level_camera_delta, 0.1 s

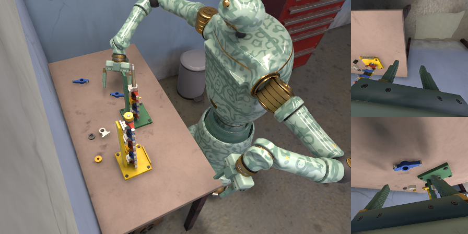R -209 951 888, -5 74 -67, 100 1 -6, 109. L 225 841 353, -41 91 -11, 24 -1 -97, 55. Base. Camera 1018, 7 80 60, 100 -8 0

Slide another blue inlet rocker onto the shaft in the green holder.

R502519498500501499500 L500500500 B500500500
